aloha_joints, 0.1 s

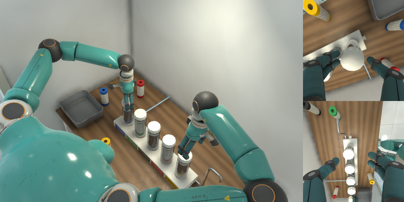R joints 115 85 -88 121 -68 86 70, 374 -249 336, 0 0 -100, -98 20 0, 69, tips 0 -44 146, 12 43 147, -12 43 147. L joints 96 55 -83 96 -84 80 110, 489 157 203, 1 1 -100, 64 77 1, 65, tips 0 42 145, 12 -41 147, -12 -41 147. Torso joints 477. Base. Camera -143 -412 1128, 56 38 -73, 60 -80 4
[1.673, 0.963, -1.454, 1.669, -1.472, 1.402, 1.923, 0.52, 0.000, 0.042, 0.145, 0.012, -0.041, 0.147, -0.012, -0.041, 0.147, 2.000, 1.476, -1.535, 2.109, -1.180, 1.502, 1.214, 0.55, 0.000, -0.044, 0.146, 0.012, 0.043, 0.147, -0.012, 0.043, 0.147, 0.477, 0.000, 0.000, 0.000]

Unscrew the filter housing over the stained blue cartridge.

[1.666, 0.960, -1.453, 1.664, -1.468, 1.403, 1.412, 0.52, 0.000, 0.042, 0.146, 0.012, -0.041, 0.147, -0.012, -0.041, 0.146, 1.997, 1.474, -1.537, 2.108, -1.181, 1.500, 1.213, 0.55, 0.000, -0.044, 0.146, 0.012, 0.042, 0.146, -0.012, 0.042, 0.147, 0.478, 0.000, 0.000, 0.000]
